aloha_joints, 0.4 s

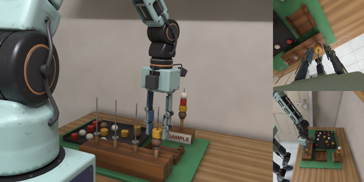R joints -7 28 -23 115 16 41 -10, 454 -93 977, -1 0 -100, -28 -96 0, 44. Torso joints 423. Base. Camera -258 -327 1256, 90 39 -22, 40 -92 3
[-0.121, 0.486, -0.403, 2.002, 0.277, 0.717, -0.172, 0.32, 0.423, 0.000, 0.000, 0.000]

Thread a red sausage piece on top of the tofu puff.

[-0.135, 0.443, -0.419, 1.996, 0.251, 0.761, -0.155, 0.32, 0.423, 0.000, 0.000, 0.000]
